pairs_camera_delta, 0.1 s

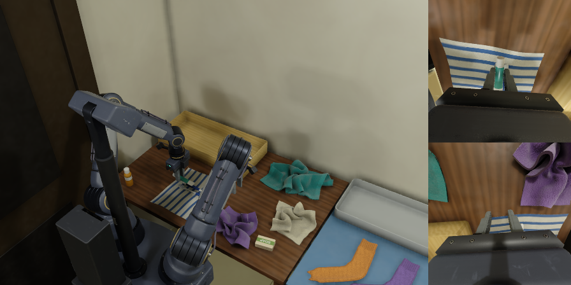R 94 187 1846, 5 78 63, -57 54 -62, 36. L -149 150 1938, 4 78 62, 56 -54 63, 19. Base. Camera 1376, -5 -78 -63

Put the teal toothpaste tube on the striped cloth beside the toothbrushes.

L: position x=+30 y=+9 z=-16 rotation rx=-0.1 ry=+0.3 rz=+0.2 grip=-2 | base forward=+0 left=+0 turn_left=+0.0
